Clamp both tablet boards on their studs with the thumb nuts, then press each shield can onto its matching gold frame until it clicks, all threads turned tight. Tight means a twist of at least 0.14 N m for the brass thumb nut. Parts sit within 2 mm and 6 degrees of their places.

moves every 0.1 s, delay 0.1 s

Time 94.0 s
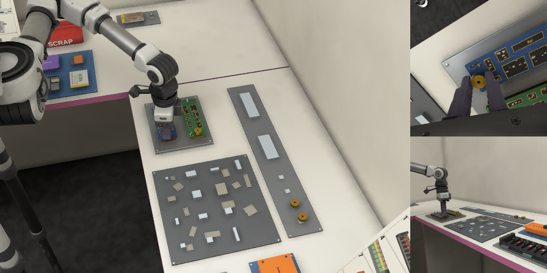C547 R468749483500600500508500600021e393665528

R500499500500500500500
R500499500500500500510
R500500500500500500509
hold
hold
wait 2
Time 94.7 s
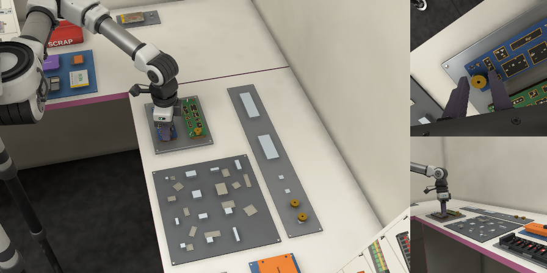C547 R468749483500600500508500600030e393665528

R500500500500498500500
R500500500500488500500
R500500500500475500500
R500500500500460500500
R500500500500449500500
R500500500500443500500
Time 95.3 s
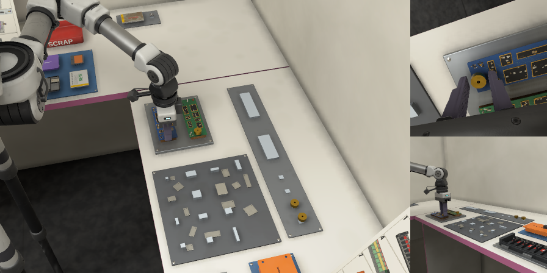C547 R468749483500600500475500597030e393665528

R500500500500442500500
R500500500500442500500e499508500
R500500500500442500500
R500500500500442500500
R500500500500442500500
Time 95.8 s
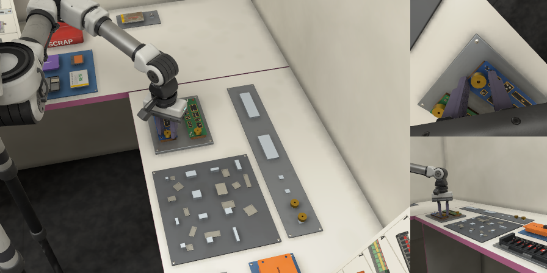C547 R468749483500600500402500518030e392668529

R500500500500442500500
R500500500500442500500e497508501
R500500500500442500500
R500500500500442500500
R500500500500442500500
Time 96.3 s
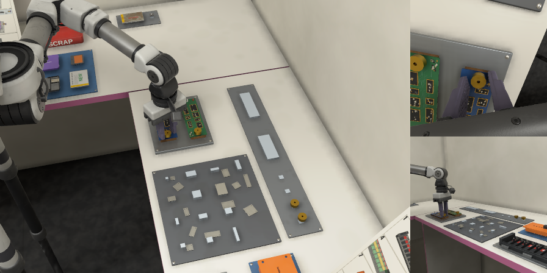C547 R468749483500600500436500424030e391672529

R500500500500442500500
R500500500500442500500e498511500
R500500500500442500500
R500500500500442500500
R500500500500442501500
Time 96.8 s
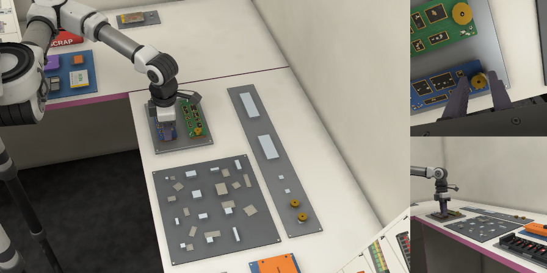C547 R468749483500600500534500406030e390676529

R500500500500442501500
R500500500500443500500e499511499
R500500500500443500500
R500500500500442500500
R500501500501442500500
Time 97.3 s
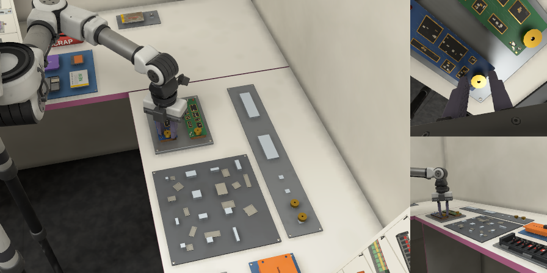C547 R468749483500600499598500482030e389681529

R500501500501446501500
R500500500500465501500
R500500500500486500500
hold
hold
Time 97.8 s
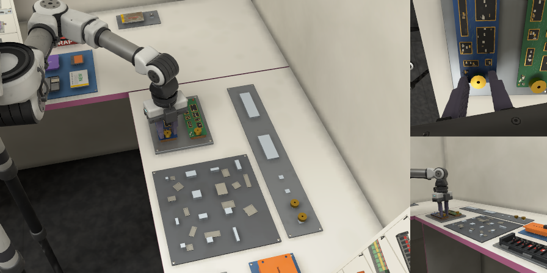C547 R468749483500600500590500543030e389683529

R500500500500501500471
hold
R500500500500500500500
hold
R500500500500502500500
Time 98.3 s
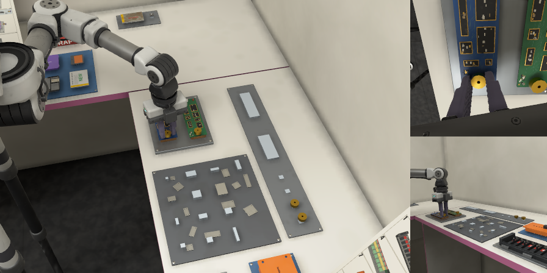C547 R468749483500600500590500543021e389683529

R500500500500511500500
R500500500500522500500e500499500
R500500500500537500500
R500500500500548500500
R500500500499553500500
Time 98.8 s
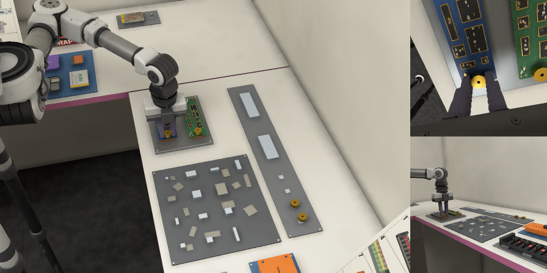C547 R468749483500600500600500504021e390680529

R500500500499554500500
R500500500500555500500e500493501
R500500500500555500500
R500499500500555500500
R500499500500554500500
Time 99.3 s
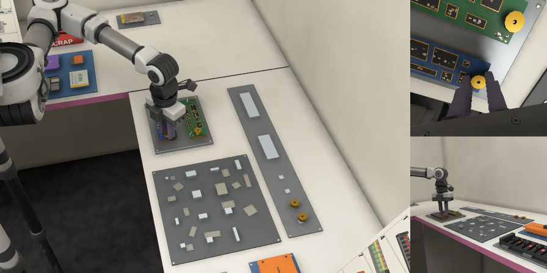C547 R468749483500600500559500419021e391676529

R500499500500554499500
R500499500500555499500
R500499500500555500500e501495500
R500499500500554500500
R500499500500554500500
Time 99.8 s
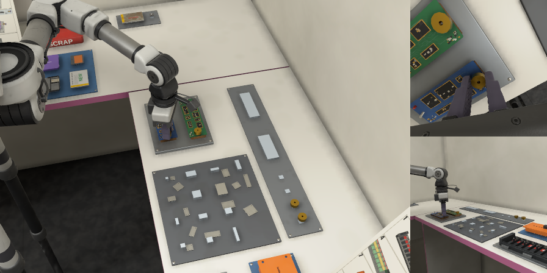C547 R468749483500600500475500403021e391673529

R500499500500555500500
R500499500500555500500
R500499501500554500500e500495500
R500499501500554500500
R500499501500555500500
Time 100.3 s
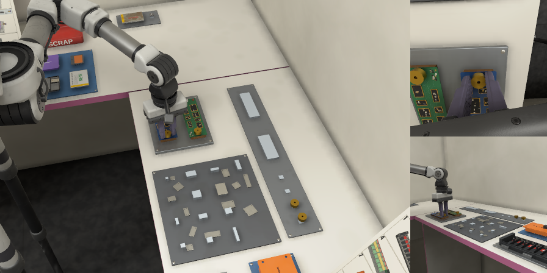C547 R468749483500600500406500467021e392669529

R500499501500555500500e502496499
R500499500500554500500
R500499501500554500500
R500499501500555500500
R500499501500555500500
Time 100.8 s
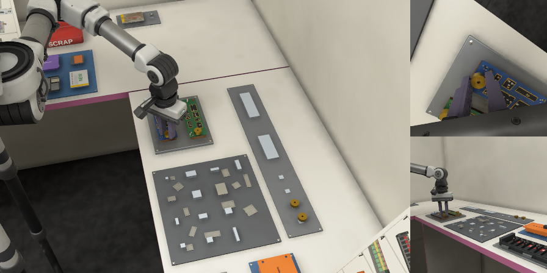C547 R468749483500600500427500568021e393666529

R500499501500551500500e499498500
R500499500500533500500
R500499500500514500500
hold
hold
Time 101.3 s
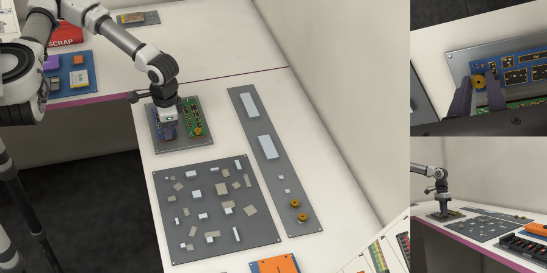C547 R468749483500600500476500597021e393666528

R500499500500518500500
R500500500500532500500
R500500500500526500500
hold
R499500500500502500500
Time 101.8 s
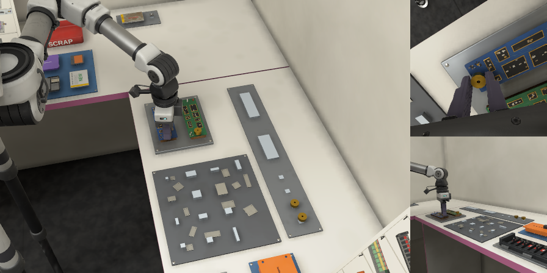C547 R468749483500600500507500600021e393665528

hold
R499500500500500500513
hold
hold
hold
